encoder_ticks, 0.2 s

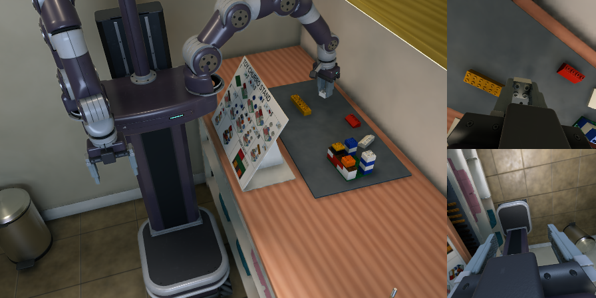R joints -11 3 25 125 0 27 11, 322 -135 224, 0 0 -100, 0 -100 0, 94. L joints 97 45 29 67 -3 33 16, -6 681 103, -4 10 -99, 93 36 0, 30. Torso joints 827. Base. Camera 1152 -14 975, -73 17 -66, 27 96 -6
1918,2083,2332,3471,2047,2355,2178,94,3152,2555,2381,2815,2019,2419,2235,30,827,0,0,2048

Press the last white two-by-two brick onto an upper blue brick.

1919,2083,2332,3471,2049,2355,2177,94,3077,2520,2393,2847,2022,2412,2264,20,827,0,0,2048
